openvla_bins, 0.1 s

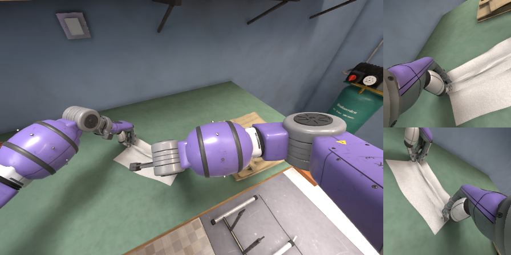R -70 149 542, -1 77 64, -1 -64 77, 0, tips 14 49 121, 21 54 126, 3 54 126, -13 48 122. L -258 69 629, -2 77 64, -42 58 -70, 0, tips 17 -44 123, 22 -58 126, 4 -58 125, -12 -53 121. Base. Head -5 42. Camera 497, 0 -74 -67

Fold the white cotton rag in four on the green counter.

128 128 128 128 128 128 0 128 128 128 128 128 128 128 128 128 128 128 128 129 128 129 130 129 127 1 128 128 128 128 128 128 128 128 128 128 128 128 128 128 128 128 128
